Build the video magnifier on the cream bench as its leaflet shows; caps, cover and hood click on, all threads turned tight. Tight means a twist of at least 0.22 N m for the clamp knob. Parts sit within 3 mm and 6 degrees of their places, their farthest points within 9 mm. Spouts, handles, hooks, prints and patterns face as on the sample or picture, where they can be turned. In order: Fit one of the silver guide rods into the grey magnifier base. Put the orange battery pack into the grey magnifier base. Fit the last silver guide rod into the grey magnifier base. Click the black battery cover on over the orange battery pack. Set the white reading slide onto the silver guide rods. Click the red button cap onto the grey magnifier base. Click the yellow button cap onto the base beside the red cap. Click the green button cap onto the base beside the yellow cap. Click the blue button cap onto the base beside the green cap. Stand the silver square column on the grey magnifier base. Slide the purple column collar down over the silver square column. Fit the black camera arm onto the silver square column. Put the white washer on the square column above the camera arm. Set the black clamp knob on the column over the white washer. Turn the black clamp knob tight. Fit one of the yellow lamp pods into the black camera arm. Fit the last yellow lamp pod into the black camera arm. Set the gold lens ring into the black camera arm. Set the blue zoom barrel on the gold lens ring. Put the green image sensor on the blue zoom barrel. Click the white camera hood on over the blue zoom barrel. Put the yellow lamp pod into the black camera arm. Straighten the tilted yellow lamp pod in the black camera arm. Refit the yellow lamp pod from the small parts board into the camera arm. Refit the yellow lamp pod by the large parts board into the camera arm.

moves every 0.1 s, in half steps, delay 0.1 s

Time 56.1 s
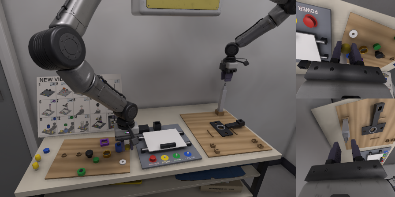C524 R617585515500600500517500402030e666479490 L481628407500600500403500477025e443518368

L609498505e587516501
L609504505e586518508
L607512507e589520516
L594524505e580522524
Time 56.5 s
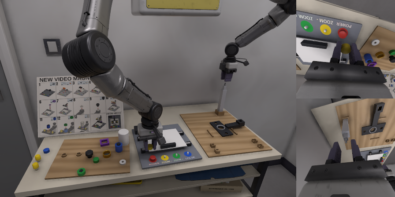C524 R617586515500600500517500402030e666479490 L505628408500600500403500477025e462522368

L573536502e564524532
L545538504e542524532
L521532503
L504520499
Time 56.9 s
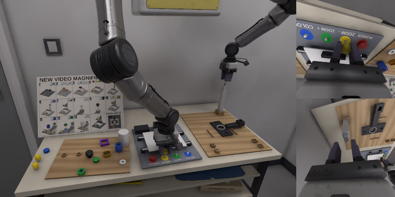C524 R617585515500600500517500402030e666479490 L519635409500600500403500477025e477527374

L499508498
hold
hold
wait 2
L498510501498500501500
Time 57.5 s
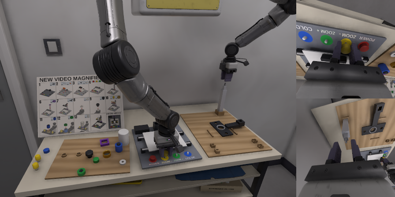C524 R617585515500600500517500402030e666479490 L519637409500600500403501477025e478529376

L498518501499500503500
L499522503
L500522500
L500522500
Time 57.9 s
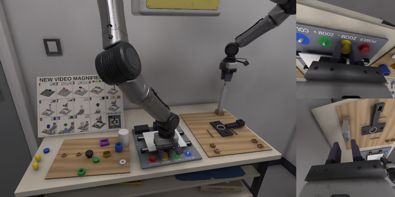C524 R617585515500600500517500402030e666479490 L519641410499600500403499477025e479530378

L500520500
L500524500
L500528500
hold
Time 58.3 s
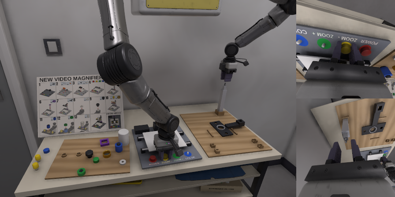C524 R617586515500600500517500402030e666479490 L519642410499600500403499477025e480531380

hold
L500524500
L500518500
L500514500
L500510500
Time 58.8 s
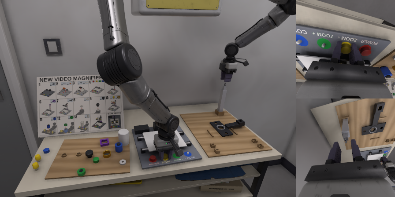C524 R617586515500600500517500402030e666479490 L519642410499600500403499477025e480531379

L500508500
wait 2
L500504500500500500511
L500502500
hold
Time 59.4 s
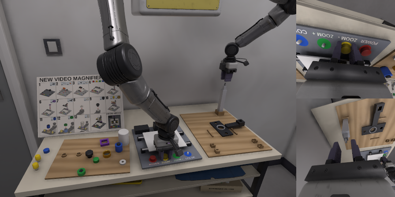C524 R617585515500600500517500402030e666479490 L519642410500600500403500477025e480531379

hold
L500500500
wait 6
L500498500
L500486500
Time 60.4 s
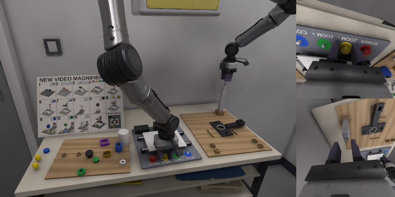C524 R617585515500600500517500402030e666479490 L519642410499600500403499477036e480531379

L497470499
L493450497
L484438498500496500500e474468460
L457452497500490500500
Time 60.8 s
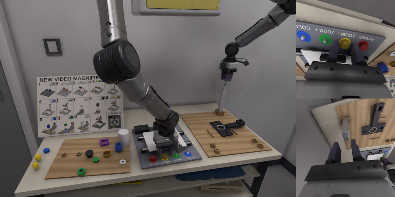C524 R617585515500600500517500402030e666479490 L518635410499600500403499477036e478527375

L428476497500486500505
L409496495500482500500
L400504494500480500500
L396508494500480500500
